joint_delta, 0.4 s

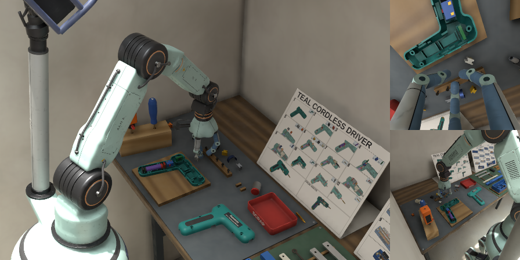R joints -18 24 106 -3 41 -12, 442 149 65, 1 1 -100, 85 53 1, 19, tips 0 -18 147, 15 9 147, -15 9 146. Torso joints 256. Base. Camera -339 -1124 1263, 41 69 -59, 86 -51 0

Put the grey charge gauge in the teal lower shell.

R549535431509530813501t500500500i500501500m500500500 B500500500
